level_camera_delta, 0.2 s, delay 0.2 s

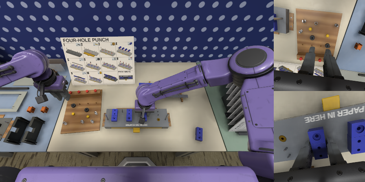R 38 666 278, 0 100 0, -100 0 0, 37. L -327 499 290, 0 100 0, -100 0 0, 23. Base. Head 0 57. Camera 717, 0 84 54, 100 0 0

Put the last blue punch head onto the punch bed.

R502459499 L500500500 B500500500
